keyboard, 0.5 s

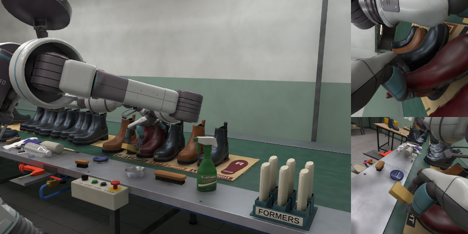R -217 421 1598, -11 97 -19, -84 1 55, 33, tips 22 30 153, 30 84 154, 6 83 154. L -84 367 1783, 36 76 54, -84 1 55, 44, tips 20 -22 153, 29 -87 154, 5 -87 154. Base. Camera 1253, 0 16 99, 100 -1 0

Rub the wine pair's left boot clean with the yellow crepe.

R> d1 f1 w1 x14 L> x15
